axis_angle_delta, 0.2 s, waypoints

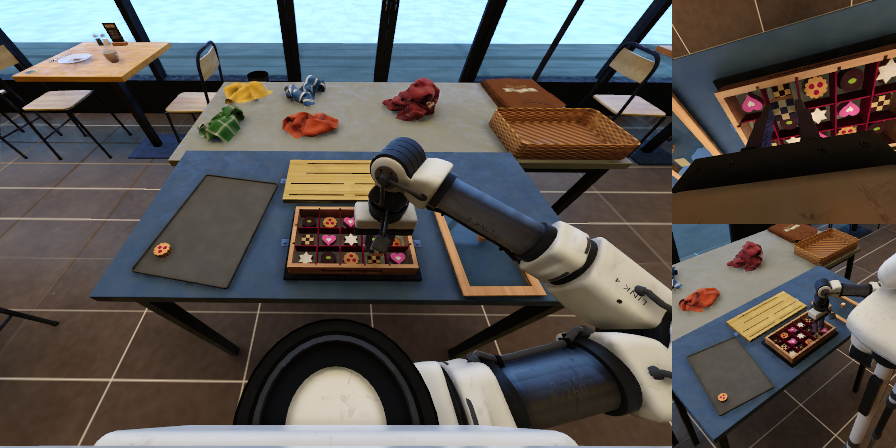R 540 -91 60, 1 1 -100, 1 100 1, 30. Base. Head 0 52. Camera 245 0 511, 62 0 -78, 0 -100 0

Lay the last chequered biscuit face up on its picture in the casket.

position: -0.1 -0.3 -0.8; rotation: -0.81 0.22 0.54 0.6; gripper: 2.9
base: 0.0 0.0 0.0
